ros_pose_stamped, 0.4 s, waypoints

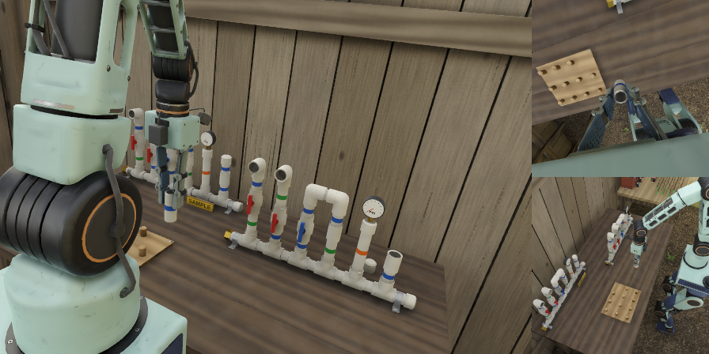R 359 143 220, -1 -1 -100, -2 -100 1, 26. Base. Camera -177 -302 564, 85 36 -37, 43 -89 12
pose: {position: {x: 0.3595, y: 0.1433, z: 0.2204}, orientation: {x: 1.000, y: -0.009, z: -0.005, w: 0.004}}
gripper: {position: 0.0255}
base: {forward: 0.0000, left: 0.0000, turn_left: 0.000}

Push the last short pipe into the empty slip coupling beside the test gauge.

pose: {position: {x: 0.4204, y: 0.0199, z: 0.2762}, orientation: {x: 1.000, y: -0.022, z: -0.003, w: 0.008}}
gripper: {position: 0.0141}
